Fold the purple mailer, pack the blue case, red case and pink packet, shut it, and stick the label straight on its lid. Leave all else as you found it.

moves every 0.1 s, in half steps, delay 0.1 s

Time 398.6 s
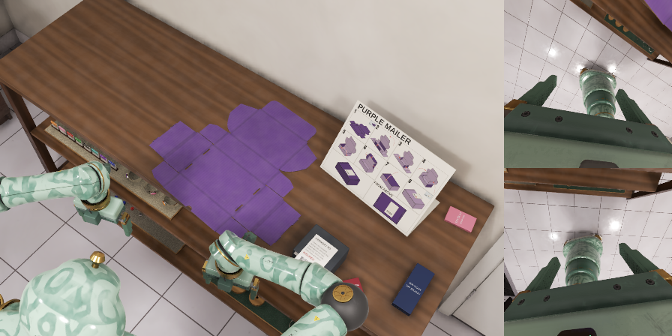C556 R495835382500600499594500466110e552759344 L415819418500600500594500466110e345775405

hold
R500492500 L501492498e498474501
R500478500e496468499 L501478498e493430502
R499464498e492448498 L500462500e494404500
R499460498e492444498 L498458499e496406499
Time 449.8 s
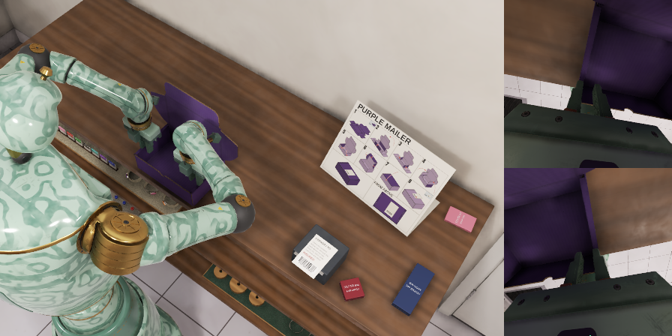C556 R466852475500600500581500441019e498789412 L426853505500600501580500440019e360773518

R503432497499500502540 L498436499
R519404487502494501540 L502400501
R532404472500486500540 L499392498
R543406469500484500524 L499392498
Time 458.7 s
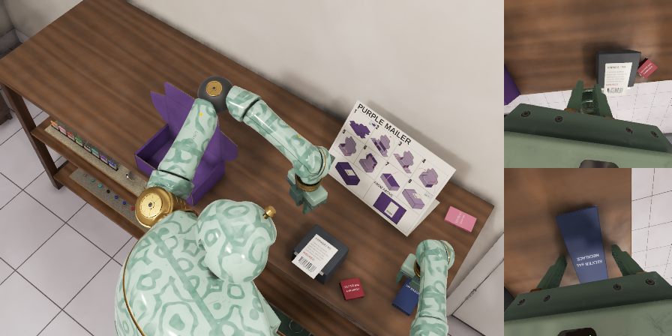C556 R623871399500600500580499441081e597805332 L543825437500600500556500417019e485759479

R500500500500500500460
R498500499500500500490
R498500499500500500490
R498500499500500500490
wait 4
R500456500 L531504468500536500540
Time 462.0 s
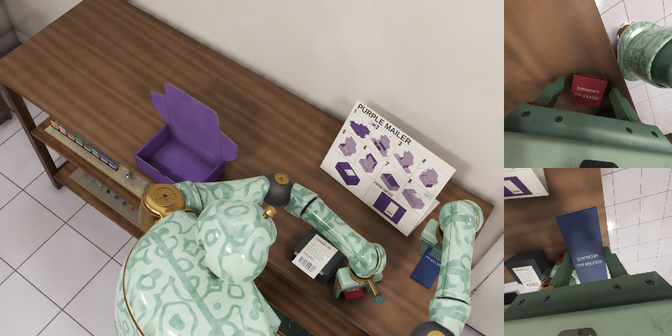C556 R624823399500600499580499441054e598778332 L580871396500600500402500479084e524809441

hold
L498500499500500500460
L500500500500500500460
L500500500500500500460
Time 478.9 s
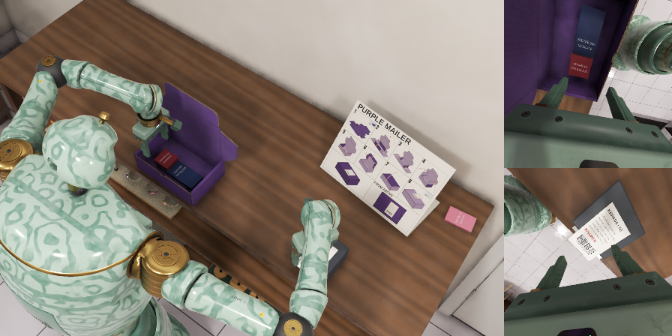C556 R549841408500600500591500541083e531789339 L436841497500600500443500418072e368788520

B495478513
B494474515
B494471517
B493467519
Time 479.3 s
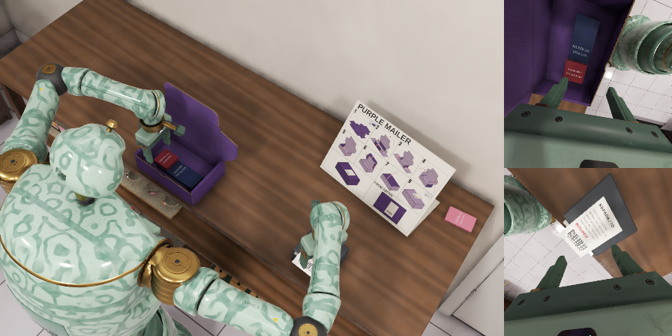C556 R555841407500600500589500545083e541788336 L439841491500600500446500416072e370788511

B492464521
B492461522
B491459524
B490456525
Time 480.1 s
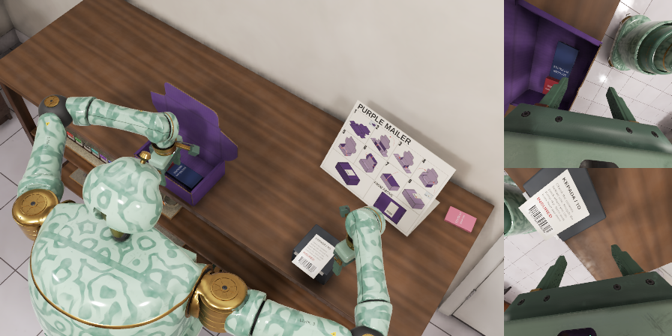C556 R577841404500600500582500557083e574789332 L450841471500600500459500409072e379788480

B489447531
B488446531
B489445531
B489445532
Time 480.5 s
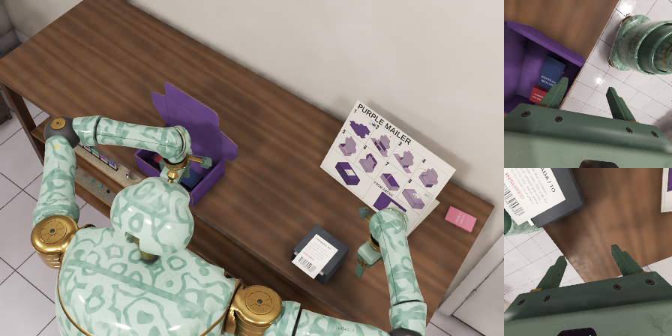C556 R591841404500600500577500564083e595788332 L459841459500600500467500406072e388788461

B489445532
B488445532
B488445532
B489445531
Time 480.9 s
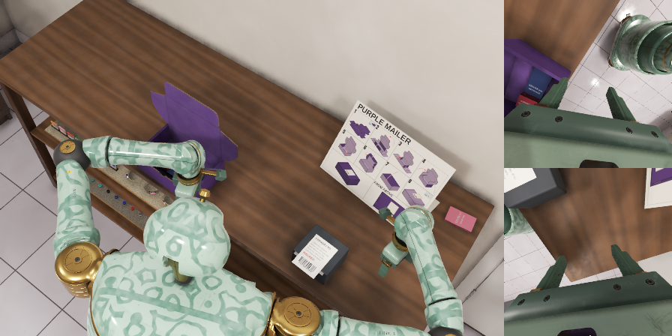C556 R606841405500600500570500571083e616789334 L469841447500600500476500403072e398788443

B489446531
B489448530
B490450529
B490452528
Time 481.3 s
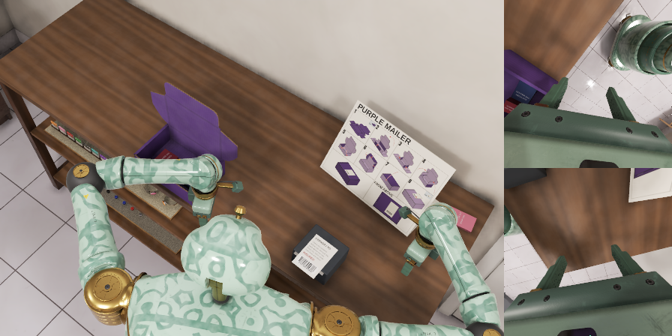C556 R620841407500600500564500577083e637789337 L480841437500600500485500401072e409788427

B490454527
B491456526
B491458524
B491460522
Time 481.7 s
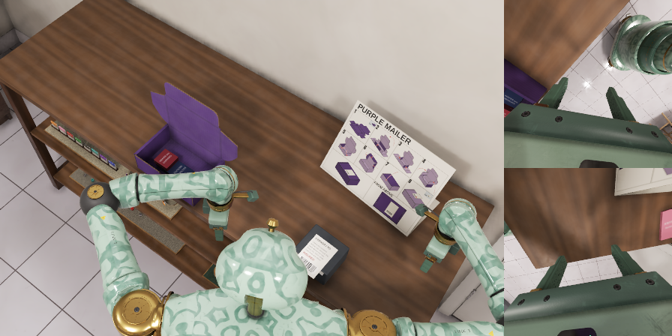C556 R632841410500600500557500582083e653788342 L490841429500600500493500400072e420788414

B492464521
B493467519
B494470517
B494474515
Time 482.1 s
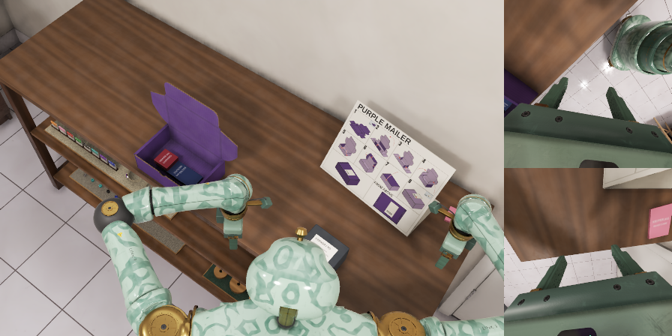C556 R641841413500600500552500585083e666789346 L498841424500600500499500400072e429788404

B495477514
B496481512
B497485509
B497488506
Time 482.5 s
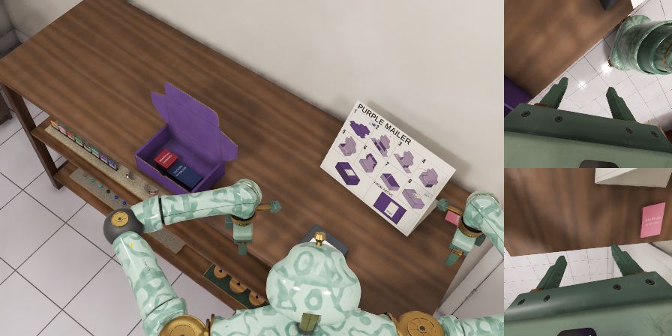C556 R647841416500600500549500587083e673789349 L503841421500600500503500400072e434788399

B498492504
hold
hold
hold
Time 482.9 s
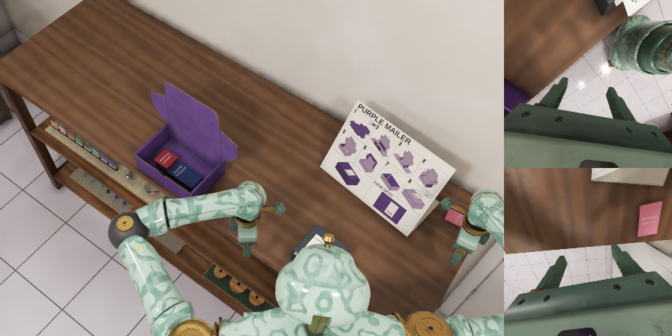C556 R649841416500600500548500588083e675788349 L505841420500600500504500400072e436788398

hold
hold
hold
hold
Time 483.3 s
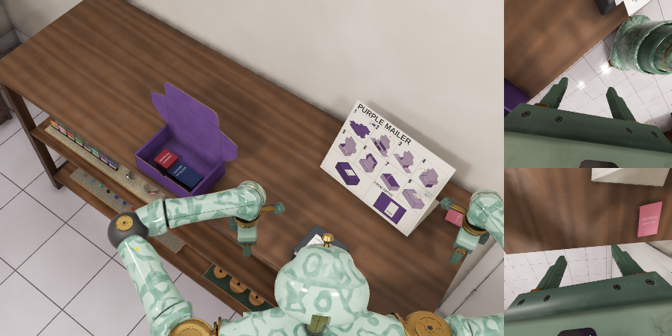C556 R648841416500600500548500588083e675788349 L505841420500600500504500400072e436788398

R518510537
R537520576500502500500
R546526596
R546524596501504498500
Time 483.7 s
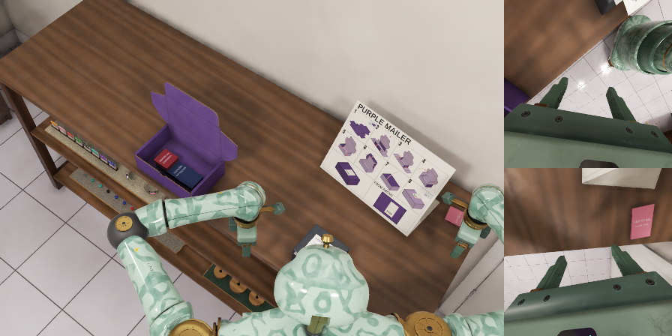C556 R653844426499600499549501587083e673791359 L505841420500600500504500400072e436788398

R547522594
R547522594
R546524596502502499500
R542524588502504499500
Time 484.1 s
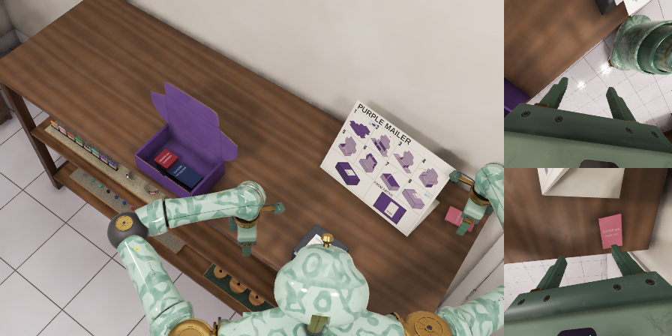C556 R664849446499600499550501586083e664796377 L505841420500600500504500400072e436788398

R527514556
hold
hold
hold
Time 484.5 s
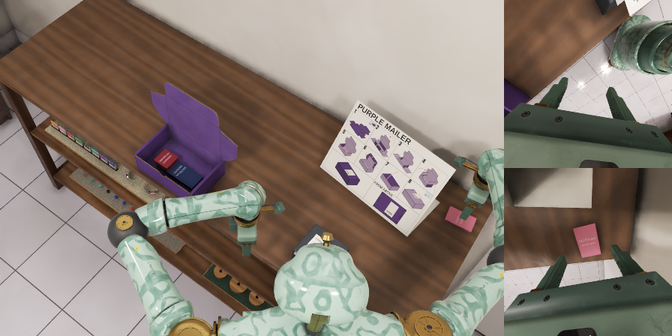C556 R668851456499600500552501586083e659797385 L505841420500600500504500400072e436788398

R500542500
R499582498
R499590498
R499570498
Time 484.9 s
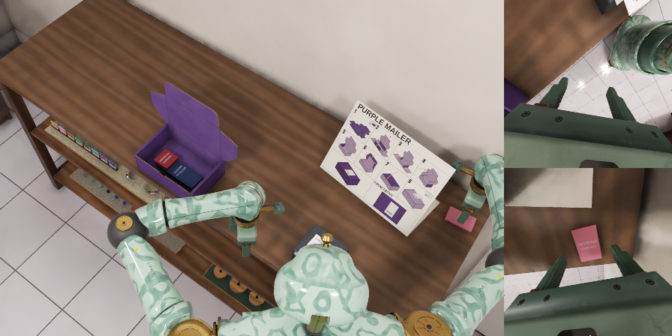C556 R668862456500600500552500586083e657803385 L505841420500600500504500400072e436788398

R501546498
R500526500
R500512500500500500500
hold
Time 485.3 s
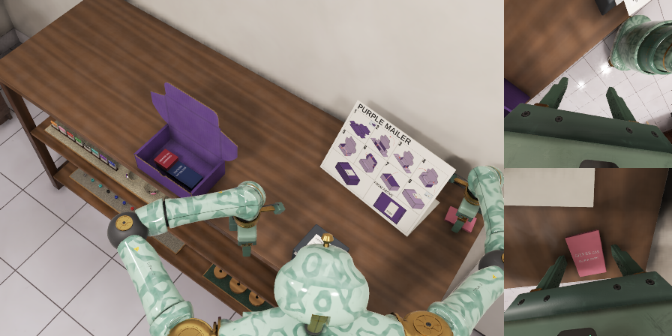C556 R668871456500600500552500586083e656806386 L505841420500600500504500400072e436788398

hold
R501500498500500500460
R501500498500500500460
R499500498500500500460
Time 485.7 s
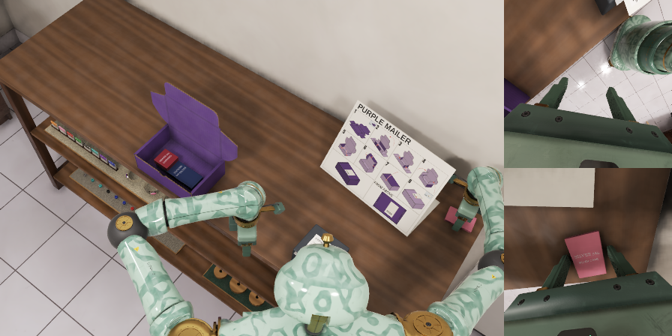C556 R668871456500600500552500586054e656806385 L505841420500600500504500400072e436788398

R500500500500500500490
R498500499498500499490
R498500499500500500490
R500500500500500500500
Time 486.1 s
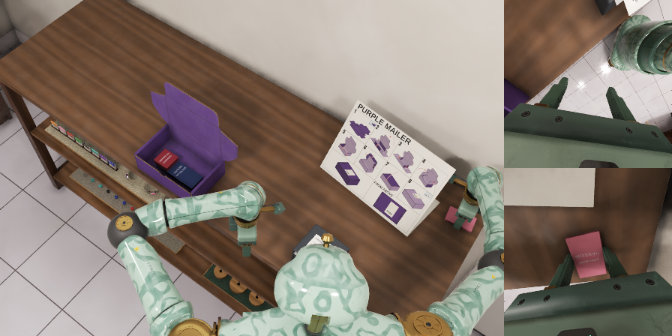C556 R668871456500600500552500585053e656806385 L505841420500600500504500400072e436788398

hold
hold
hold
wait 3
R500456500e509474497 L498462499
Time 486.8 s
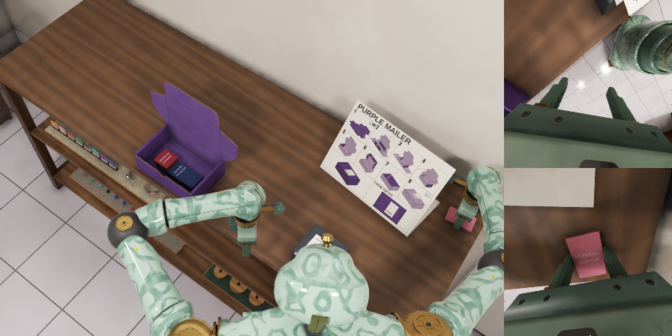C556 R668871456500600500552500586053e656806386 L505841420500600500504500400072e436788398

R495416494 L494426498
R479406464 L493408496
R462426432 L494418494
R453436415 L499448498
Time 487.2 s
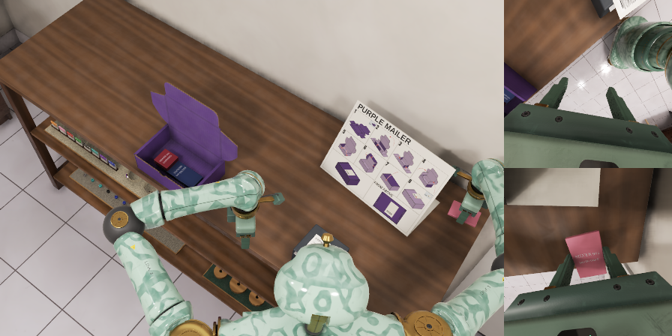C556 R664855449501600501552499586053e664798377 L503825419500600500504500400072e435776396

R448440411 L500480500
R440444415
R431452418
R418468425
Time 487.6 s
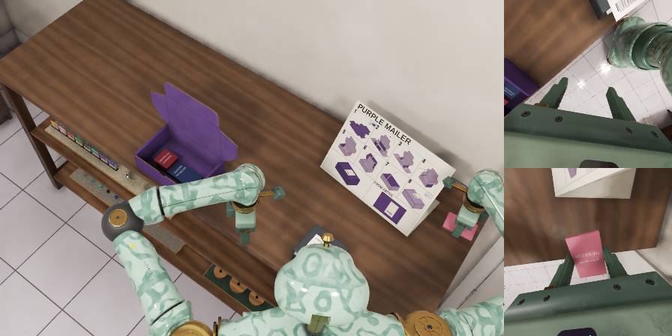C556 R652844432501600501552499586053e672792362 L503822419500600500504500400072e435774396

R406482431499500502500
R399492440
R402494445
R438496464
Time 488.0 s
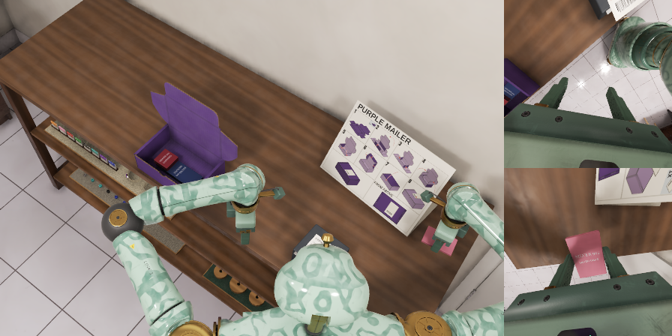C556 R632841419501600501552499586053e673791359 L503822419500600500504500400072e435774396

R476498484
hold
hold
hold
B501503499
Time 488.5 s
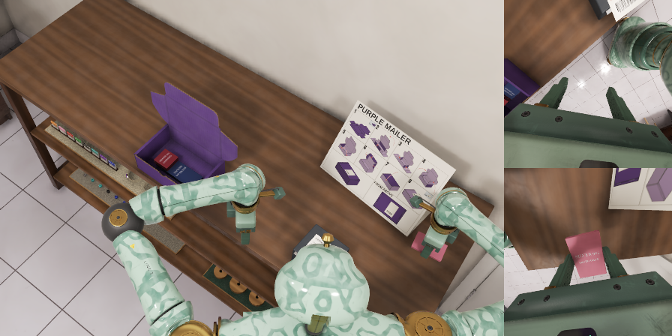C556 R629841417500600500552500586053e672791360 L504822419500600500504500400072e435774396

B502508496
B503515492
B505522489
B507528486
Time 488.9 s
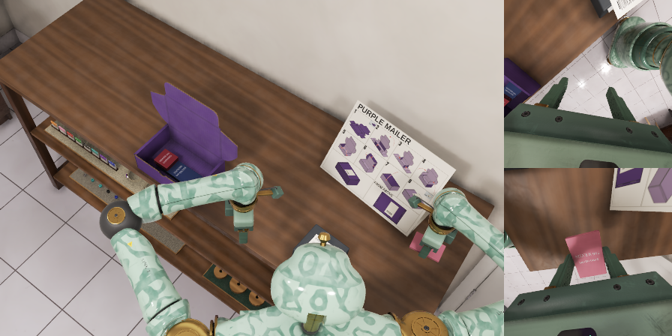C556 R626841416500600500553500585053e667791358 L501822421500600500502500400072e431774399

B509533483
B510539480
B511544477
B513549475
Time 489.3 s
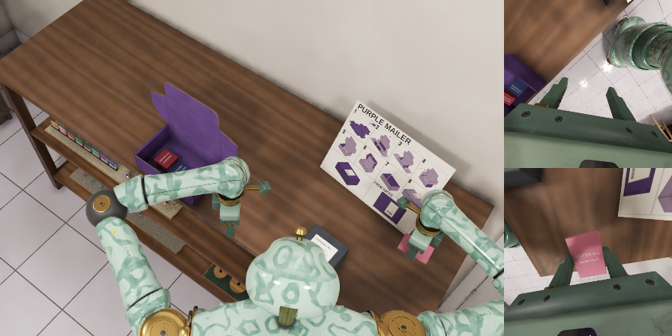C556 R616841415500600500557500582053e654791354 L492822426500600500497500400072e420774409

B514554472
B515558470
B516562469
B518566467
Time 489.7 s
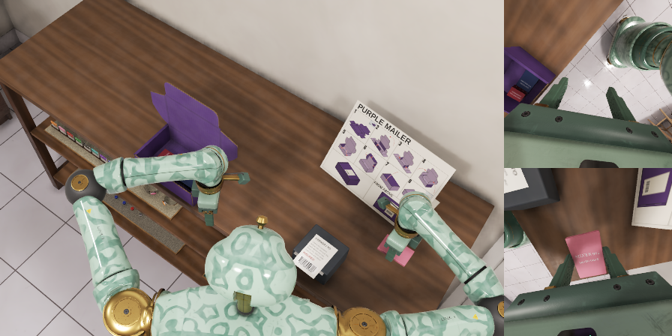C556 R601841414500600500564500577053e633791350 L478822435500600500489500401072e405774424

R498498501 B518568465
B519569464
L501500498 B519571463
B520573462
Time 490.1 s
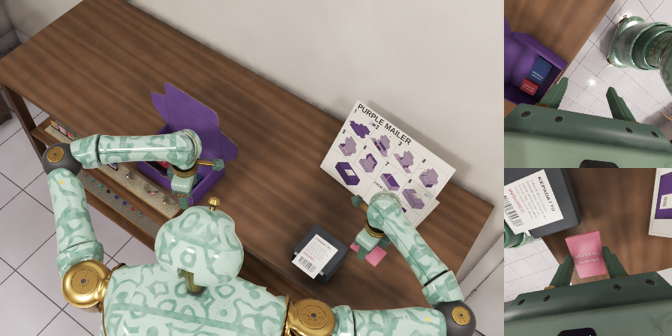C556 R582841414500600500572500570053e607791347 L462822448500600500478500402072e388774445

B520574463
B520574463
B519572463
B519571463
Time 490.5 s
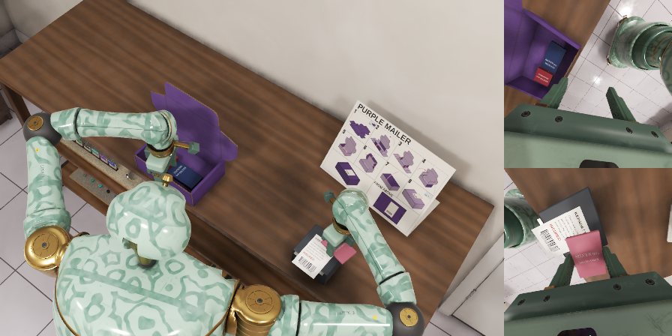C556 R562841416500600500579500561053e579791348 L446822463500600500468500405072e372774469

B519569464
B518567466
B517564468
B516562468
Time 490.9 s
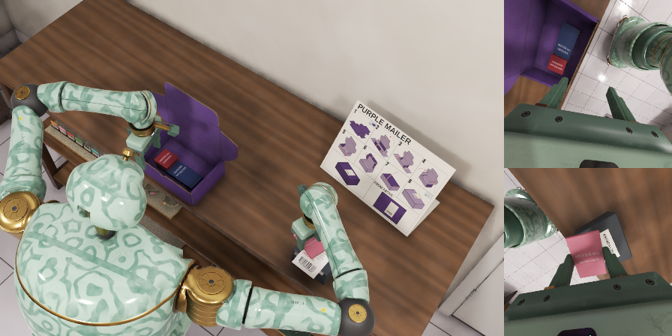C556 R543841421500600500585500553053e554791350 L433822479500600500458500409072e360774492

B515558470
B514553473
B513548476
B511543478
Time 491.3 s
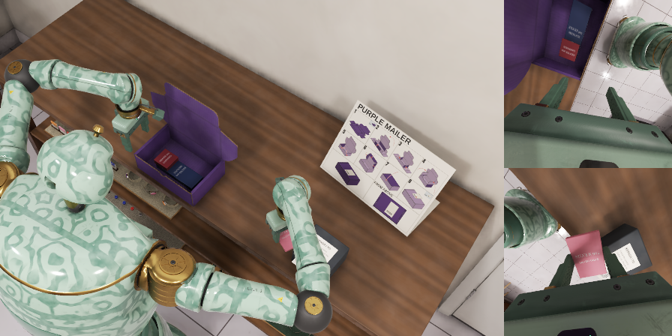C556 R528841426500600500589500546053e534791354 L423822493500600500451500413072e352774512

B509538480
B508532483
B507526487
B505521490
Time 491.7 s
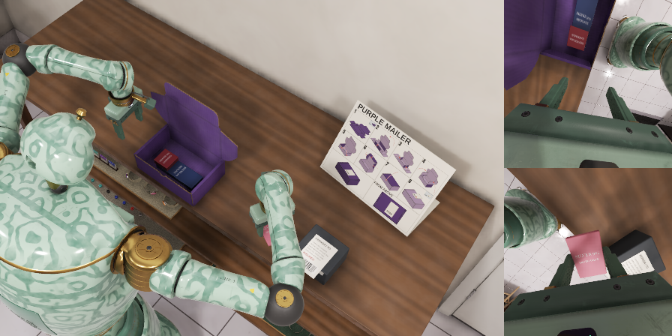C556 R519841430500600500592500540053e522791358 L417822504500600500445500416072e348774524

B503515493
B502507496
hold
hold
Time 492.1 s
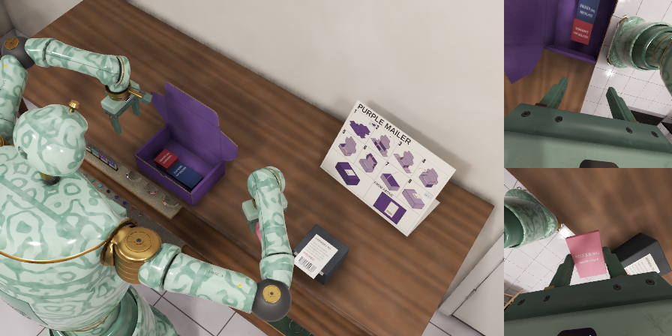C556 R516841431500600500592500539053e518791359 L416822506500600500444500417072e347774527

hold
hold
hold
hold
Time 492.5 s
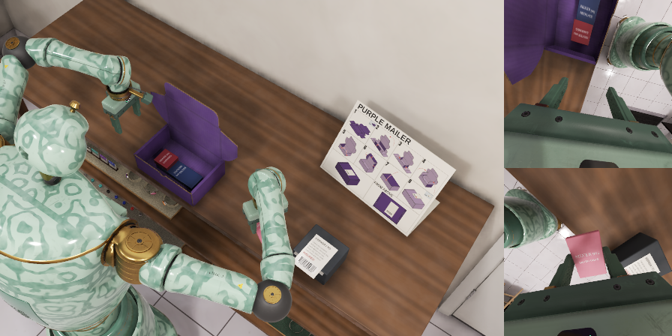C556 R516841431500600500592500539053e518791359 L416822506500600500444500417072e347774527

R455500524500492500500
R410502548500482500500
R388502560500478500500
R390502560500478500500
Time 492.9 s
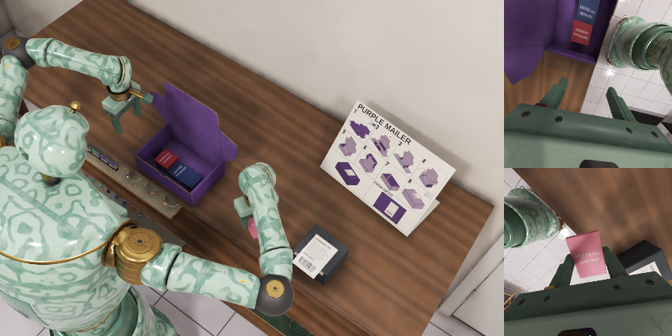C556 R505841437501600500589500546053e521793370 L416822506500600500444500417072e347774527

R391502561502478501500
R392500565501478502500
R393500570499480502500
R397498571500480500500
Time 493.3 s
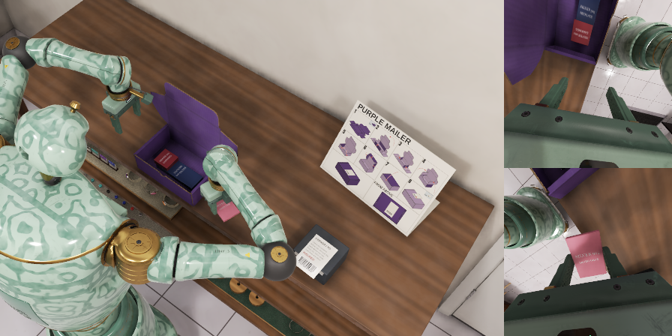C556 R482842450500600500580500560053e521795395 L416822506500600500444500417072e348774527

R397498571502478501500
R400498574502478501500
R412500584501478502500
R429502595501480502500e439514603
